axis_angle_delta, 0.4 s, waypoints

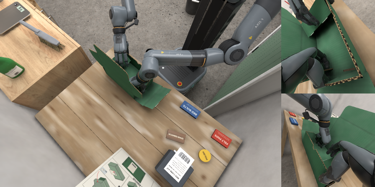R 564 -84 68, 7 26 -96, 69 69 24, 71, tips 16 0 123, 27 88 125, 6 88 124, -16 80 119. L 625 84 3, 13 38 -92, -49 83 27, 0, tips 13 -29 109, 24 -42 100, 6 -45 64, -14 -43 56. Base. Camera 782 320 754, -20 -27 -94, -76 64 -2

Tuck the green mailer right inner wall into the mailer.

right position: 0.5 0.2 -0.6; rotation: -0.78 0.48 0.40 3.7; gripper: 6.9; thumb: -0.1 0.3 0.0; index: 0.0 0.1 -0.1; middle: 0.0 0.1 0.0; ring: -0.1 0.7 0.2
left position: -0.3 0.1 -1.8; rotation: 0.22 0.93 -0.30 1.0; thumb: 0.6 -2.4 -1.1; index: -0.1 0.6 0.0; middle: 0.0 0.1 0.0; ring: 0.0 0.0 0.0
